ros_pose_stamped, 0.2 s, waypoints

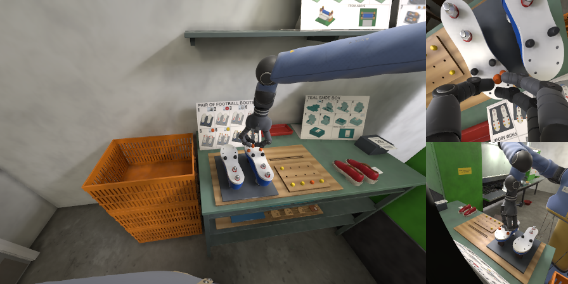R 717 41 167, 0 0 -100, 3 100 0, 5, tips 0 -16 159, 15 16 161, -15 6 158. Base. Camera 137 28 638, 72 29 -64, 37 -93 0
pose: {position: {x: 0.7169, y: 0.0406, z: 0.1672}, orientation: {x: 0.016, y: 1.000, z: 0.000, w: 0.000}}
gripper: {position: 0.0047}
thumb: {thumb_x: 0.0000, thumb_y: -0.0160, thumb_z: 0.1589}
index: {index_x: 0.0152, index_y: 0.0165, index_z: 0.1607}
middle: {middle_x: -0.0152, middle_y: 0.0060, middle_z: 0.1583}
base: {forward: 0.0000, left: 0.0000, turn_left: 0.000}

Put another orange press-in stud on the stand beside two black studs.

pose: {position: {x: 0.7017, y: 0.0865, z: 0.1659}, orientation: {x: 0.015, y: 1.000, z: 0.000, w: 0.000}}
gripper: {position: 0.0000}
thumb: {thumb_x: 0.0000, thumb_y: -0.0116, thumb_z: 0.1563}
index: {index_x: 0.0152, index_y: 0.0098, index_z: 0.1578}
middle: {middle_x: -0.0152, middle_y: 0.0058, middle_z: 0.1584}
base: {forward: 0.0000, left: 0.0001, turn_left: 0.000}
